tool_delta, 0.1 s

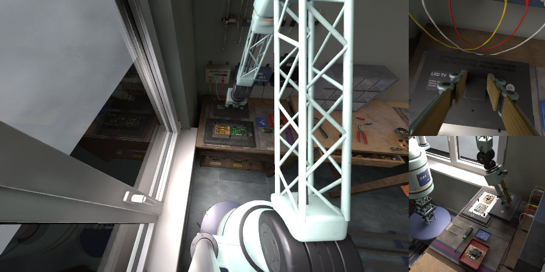R 209 745 763, 5 85 53, 100 0 -9, 47. Camera 882, 0 84 54, 100 0 0

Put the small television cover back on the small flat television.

R454500470500500500491
